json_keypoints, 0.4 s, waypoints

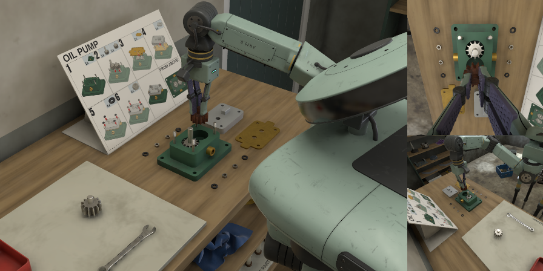R 689 -150 153, 1 0 -100, 98 22 1, 12. Base. Camera -154 598 848, 61 -55 -57, -67 -75 1
{"arm": {"points": [688.3, -149.9, 272.8, 673.3, -153.1, 152.7, 704.5, -146.2, 152.9]}, "base": [0.0, 0.0, 0.000]}

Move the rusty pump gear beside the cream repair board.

{"arm": {"points": [671.8, -108.2, 302.8, 662.6, -110.2, 182.7, 682.2, -105.9, 182.8]}, "base": [-0.1, -0.3, 0.000]}
